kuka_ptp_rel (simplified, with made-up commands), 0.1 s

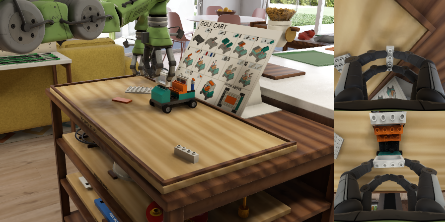R joints -22 9 71 28 128 137 -120, 546 -8 131, 0 0 -100, 0 -100 0, 56, tips 19 -37 146, 18 36 146, -18 4 139, -18 -6 139. L joints 11 50 20 16 148 103 -12, 672 316 44, 0 0 -100, 85 52 0, 10, tips 18 14 130, 18 -12 131, -18 -12 131, -18 14 130. Torso joints 763. Base. Camera -14 -950 404, 50 80 -34, 85 -53 1

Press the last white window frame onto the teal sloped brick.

R: PTP_REL {A1 0.01, A2 0.10, A3 -0.45, A4 0.16, A5 0.12, A6 -0.20, A7 0.63}
R: GRIP(41.7)
L: PTP_REL {A1 0.00, A2 0.07, A3 -0.09, A4 -0.01, A5 0.02, A6 -0.04, A7 0.02}
L: GRIP(0.0)
